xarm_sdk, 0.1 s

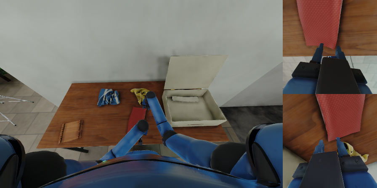R 532 -68 67, 7 10 -99, 29 95 12, 43. L 312 1 68, 9 9 -99, -29 -95 -11, 43. Base. Camera 103 -2 873, 60 -3 -80, -4 -100 0
right.set_servo_cartesian([531.9, -67.6, 67.0, 173.2, 1.8, 162.8])
right.set_gripper_position(388)
left.set_servo_cartesian([311.8, 0.6, 67.5, -173.7, -3.3, -17.0])
left.set_gripper_position(387)
base.move(0.0, 0.0, 0.0)

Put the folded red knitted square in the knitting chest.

right.set_servo_cartesian([524.7, -75.2, 67.8, 173.5, 0.9, 154.8])
left.set_servo_cartesian([320.4, 20.5, 68.2, -173.8, -4.4, -25.5])
base.move(0.0, -0.2, 0.0)
